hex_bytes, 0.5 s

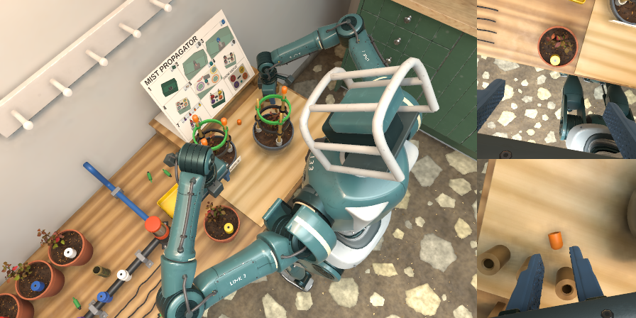R 61 1169 839, 15 99 -3, -13 0 -99, 30. L -130 835 306, 0 100 0, 64 0 77, 110. Base. Camera 1258, -6 90 43, 100 7 0

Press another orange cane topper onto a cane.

7FC7F98847FC807826BA6800800800800800800000800800800
